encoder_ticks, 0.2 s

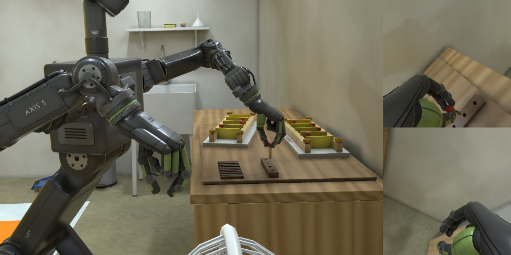R joints 141 104 -116 117 84 -80 10, 371 -456 186, 0 0 -100, 100 9 0, 14, tips 15 32 124, 24 61 126, 7 62 125, -10 40 66, -21 39 60. L joints 112 53 -117 120 61 -63 77, 484 200 107, -1 0 -100, -100 -1 1, 5, tips 15 -38 124, 24 -58 125, 6 -58 125, -10 -40 60, -21 -40 54. Torso joints 404. Base. Camera 624 -1144 445, -27 94 -21, 96 27 -3
3658,3233,725,3378,3006,1138,2161,14,15,32,124,24,61,126,7,62,125,-10,40,66,-21,39,60,3323,2649,722,3412,2739,1330,2923,5,15,-38,124,24,-58,125,6,-58,125,-10,-40,60,-21,-40,54,404,0,0,2048

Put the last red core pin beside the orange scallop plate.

3658,3233,726,3378,3006,1138,2161,14,15,32,124,24,62,126,7,62,125,-10,40,66,-21,39,60,3326,2649,725,3411,2746,1327,2919,0,16,-46,121,23,-53,124,6,-55,124,-10,-40,58,-21,-41,52,404,0,0,2048
